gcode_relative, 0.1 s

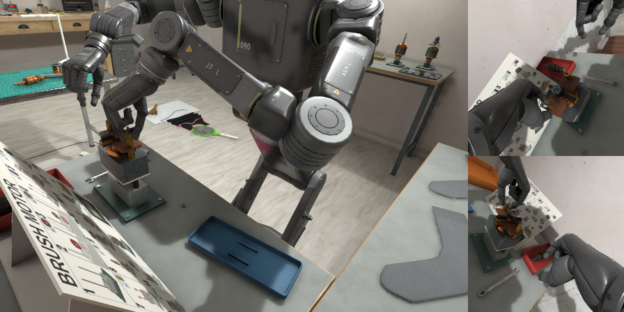R 436 -245 1021, 26 17 -95, 79 53 31, 15, tips 15 25 125, 15 68 125, 6 43 74, -10 40 66, -22 39 60. L 446 -24 1016, -1 2 -100, -86 50 1, 1, tips 15 -36 124, 16 -60 125, 6 -44 65, -10 -42 57, -21 -41 52. Base. Camera 694 490 1303, -64 -56 -52, -69 72 6

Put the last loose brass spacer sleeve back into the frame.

T1 G91 G1 X0.0 Y0.0 Z0.0 A0.0 B0.0 C0.0 S15.7
T2 G91 G1 X0.1 Y-0.7 Z-1.1 A0.0 B0.0 C0.0 S0.0
